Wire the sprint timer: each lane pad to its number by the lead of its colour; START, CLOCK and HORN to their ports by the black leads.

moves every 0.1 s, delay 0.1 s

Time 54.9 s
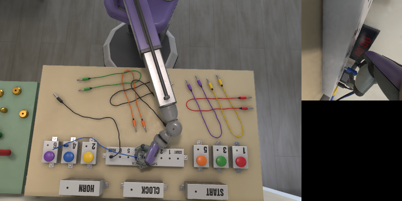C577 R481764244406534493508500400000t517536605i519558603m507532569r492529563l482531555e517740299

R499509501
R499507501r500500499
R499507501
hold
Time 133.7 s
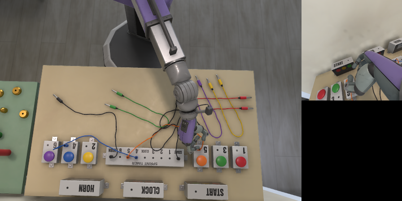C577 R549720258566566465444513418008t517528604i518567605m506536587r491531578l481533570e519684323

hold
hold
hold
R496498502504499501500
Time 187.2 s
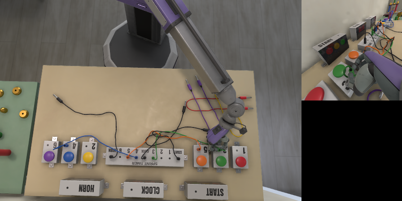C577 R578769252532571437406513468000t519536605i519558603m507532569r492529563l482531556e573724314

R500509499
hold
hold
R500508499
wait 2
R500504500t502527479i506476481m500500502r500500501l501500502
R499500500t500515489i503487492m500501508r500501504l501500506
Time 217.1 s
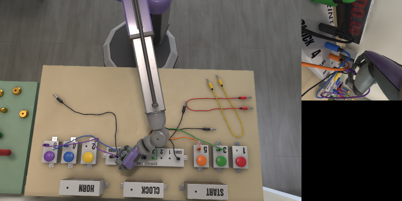C577 R463754245412545515484503401000t520537605i519557603m507533570r492528564l483531556e504719288

Rt500518483i504481485m500499499l500501500
Rt500514487i504484489m500499498r500500497l500501499
R500499501t499510490i502488493
Rr500500499
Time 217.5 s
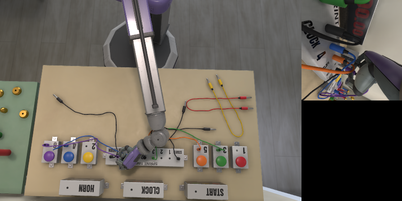C577 R463756245412545515485504401000t520537605i519558604m507532569r492528563l483531555e504722288

Rm500500501l501500501
hold
hold
hold
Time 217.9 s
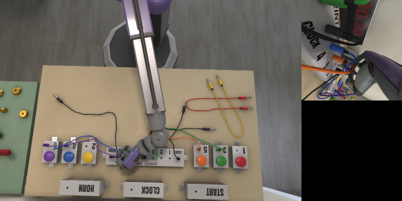C577 R463756245412545515485504401000t519536604i520559605m507532569r493528563l483531555e504722288

R500501501502500502500
R500503501504500504500
R500503501503500504500
R499502501
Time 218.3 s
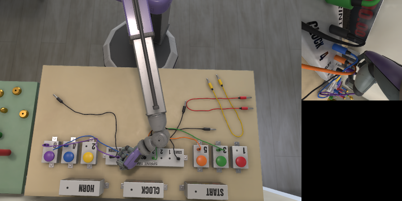C577 R463757245410541517485507401000t519536604i520559604m507532569r493528563l483531555e505723288

R499503501
R499504501
R500504501t500513492i502483489m500501500r499501500l500500502
R500503501
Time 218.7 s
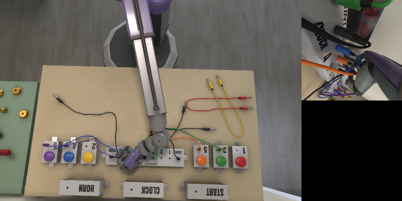C577 R463759245410540517484507401000t519536604i520559604m507532569r493528563l483531555e505725287

R500502501
Rt501515490
hold
R499499502
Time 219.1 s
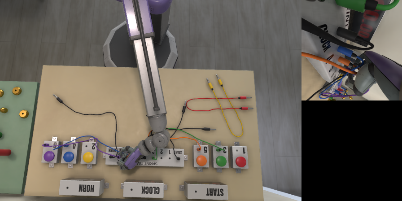C577 R463760245410540517484507401000t519535605i520557604m507533570r492529564l483531557e505726287

hold
hold
hold
R499500501
R499501501500500499500
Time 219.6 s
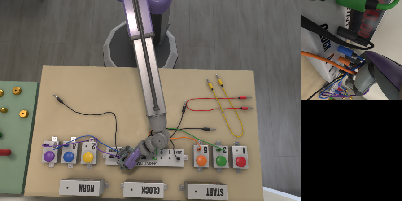C577 R463760245410540517484507401000t519535605i520557604m507533570r492529564l483531557e505726287

R499501501499501493500
R499501501498501486500
R499500501497501481500
R499500501497501481500
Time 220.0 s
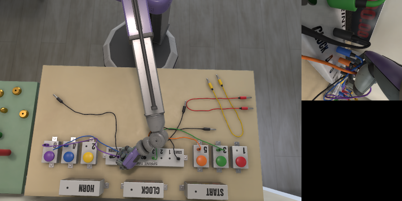C577 R463761245416551517484507401000t519535605i520557604m507533570r492529564l483531557e503724287

R499500501498501487500
hold
Rt501516489i503483488
Rt502519486i504481485
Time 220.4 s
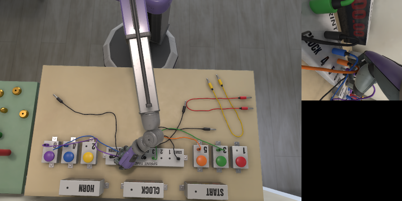C577 R463762245425563517484507402000t518536605i520557604m507533570r492529564l483531557e498718288

Rt502522484i504479483
R500500501t503526479i506476478
R500502501t504528476i507475475
R499504501t504529475i507474474
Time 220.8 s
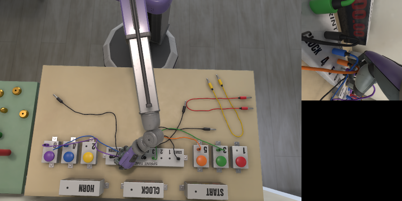C577 R463762245425563517484507402000t518536605i519557604m507533570r492529564l483531557e498718288

R499506501
R499508501
R498509501t505529474
R498509502
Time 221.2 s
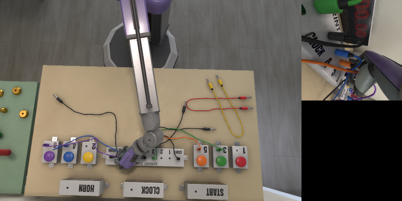C577 R463764245424563517484507401000t517536605i519557604m507533570r492529564l483531557e499720288

R498510502
R498511501500500500500
R498510501
R497509501
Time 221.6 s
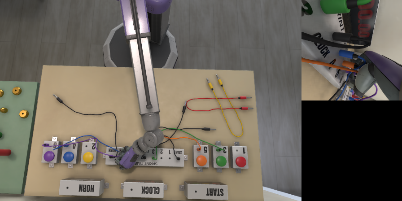C577 R463767245424564516484507401000t517537605i519558604m507533570r492529564l483531557e499722288

R497509501
R497509501
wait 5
R498504501t506525479i507475478m500500502r499500500
R499500501t503514489i503485490m499500506r500500504l501499505
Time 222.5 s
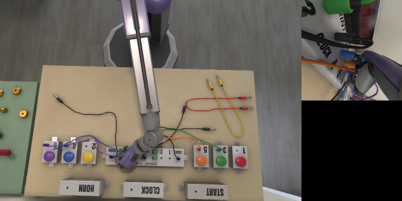C577 R463767245425564516484506401000t516537604i519558603m507533570r492529564l483531557e499723288

R499499501t502499497i500501499m499502509r500501511l500500508
R499499501t501492501i499508502m499502509r500501508l500500508
R499499501t500491501i498509502
R499498501t500491502i498508502m500501503r499501504
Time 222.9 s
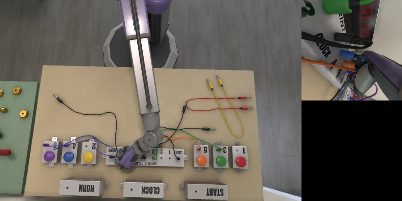C577 R464767245425564516484507401000t517535603i519561604m506534578r492529573l483531564e499723288

R499495501t500494500i499503501m500501503r499501504l500501502
R499493501t501497499i500499500m500501503r499502505l500501502
R501489501m500501503r500502504l500501505
R503486500t500501499m500501503
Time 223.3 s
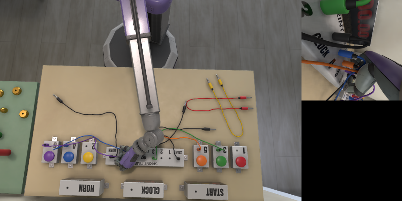C577 R463766245425563517484507401011t517525604i517567606m506535583r491531577l482532566e499722288

R508483499t500503500r500501500
R512483498m500501502r500500499
R516483497r500499498
R517486497t500501500m500500501
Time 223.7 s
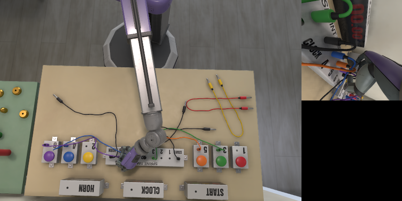C577 R466760244424563516484507401009t518528604i518566605m506536585r491532579l482532570e501717288

R511491498t500501500
hold
hold
hold
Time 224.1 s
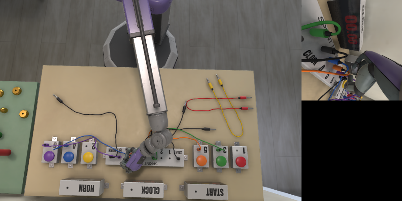C577 R471756243424563517484507401007t518529604i518566605m507536586r491532579l482532570e505714286

hold
R500490502500501500500
R500480502500502499500
R500467504499503499500
R500459508499505499500
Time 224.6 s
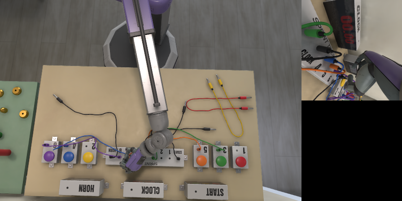C577 R471752243425564518483507402007t518529604i518566605m507536586r491532579l482532570e506710286

R502450516500507499500
R504447526500509498500
R506455540500511497500
R507470550500513497500
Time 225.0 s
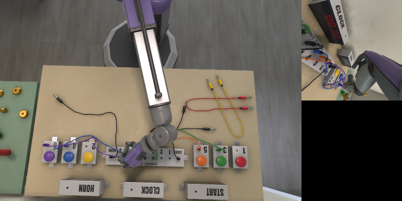C577 R473733251429566524473507404007t518529604i518566605m507536586r491532579l482532570e507694289

R508485552500513497500
R508494549500512498500
R506499542500511498500
R504500534501510498500
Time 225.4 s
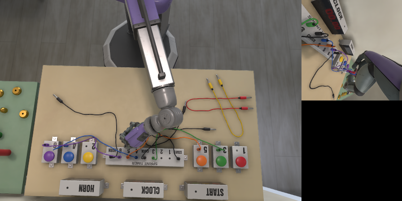C577 R476727271436569535459508409007t518529604i518566605m507536586r491532579l482532570e510686302

R503500525501509498500
R502499517500508498500
R501499509500506498500
hold
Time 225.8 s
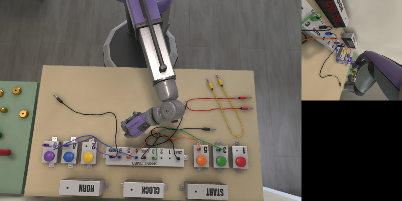C577 R477727280443570542449509415007t518529604i518566605m507536586r491532579l482532570e511685308

R499500501
hold
hold
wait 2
B499504500
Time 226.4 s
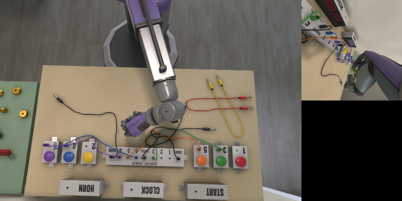C577 R478728280444571543447510416007t518529604i518566605m507536586r491532579l482532570e510685308

B496511500
B493519500
B490526500
B487533500
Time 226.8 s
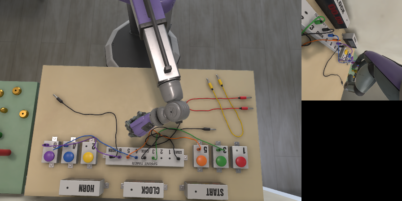C577 R483728280444571543447510416007t518529604i518566605m507536586r491532579l482532570e515685307

B484540500
B483546500
B481550500
B480553500
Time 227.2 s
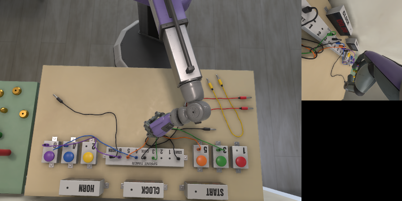C577 R502728280444571543447510416007t518529604i518566605m507536586r491532579l482532570e532685307

B479556500
B479557500
B478557500
B478557500
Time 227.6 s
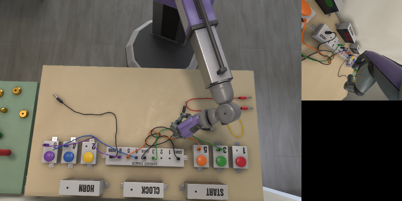C577 R527728279444571543447510416007t518529604i518566605m507536586r491532579l482532570e557685306

B479555500
B481552500
B482548500
R499499501 B484543500
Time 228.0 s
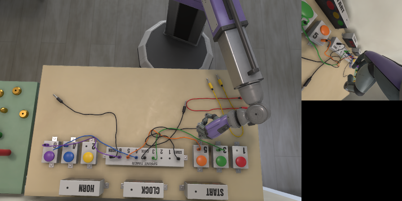C577 R552728279444571543447510416007t518529604i518566605m507536586r491532579l482532570e582685306

B486537500
B488531500
B491524500
B494515500
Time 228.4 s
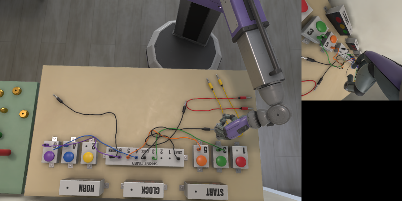C577 R568727278444571543447510416007t518529604i518566605m507536586r491532579l482532570e599685306

B497507500
hold
hold
hold
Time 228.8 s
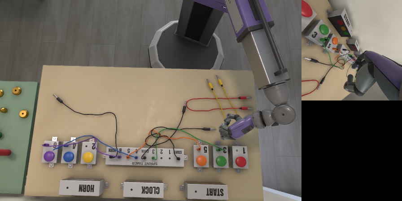C577 R570727278444571543447510416007t518529604i518566605m507536586r491532579l482532570e603685306

hold
R500499504498500498500
R500498509495500497500t500503499i501496498r500499498l500501500
R500498520494501496500t500501500i500499500r500500499l500501501
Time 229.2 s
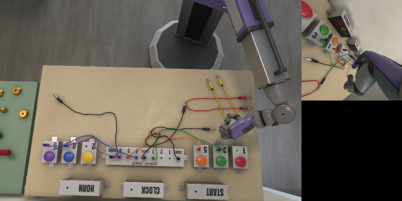C577 R571728279445572542447509415007t518529604i518566605m507536586r491532579l482532570e603685306

R501498530494502495500t500503499i500497499r500500499l500501500
R502499542496505495500t500500501i500501500l500500501
R503499551497507496500i500501500
R505499560498510497500t500499500
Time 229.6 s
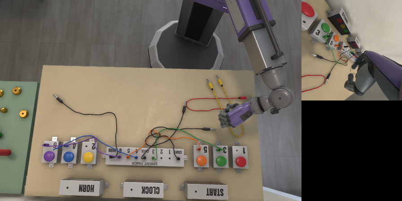C577 R571728292451578539444506417004t518531604i518564604m507536586r491532578l482532570e601683319

R506499565500512498500
R505503566502515500500
R505511563504517502500
R504529554505518504500
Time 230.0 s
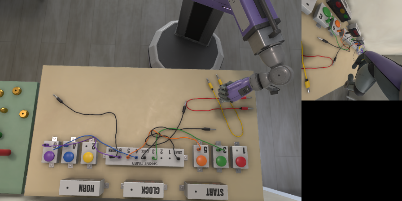C577 R574729317460579546431507428005t518531604i518565605m507536586r491532578l482532570e601682338

R503545541506517506500
R502558526507516507500
R501562515506514507500
R501559507505512507500
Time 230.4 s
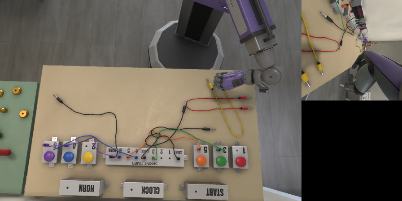C577 R575747332465572560416505445005t518531604i518565605m507536586r491532578l482532570e604698343

R500554502504510506500
R500545500503507504500
R499537500502504502500
R499527500
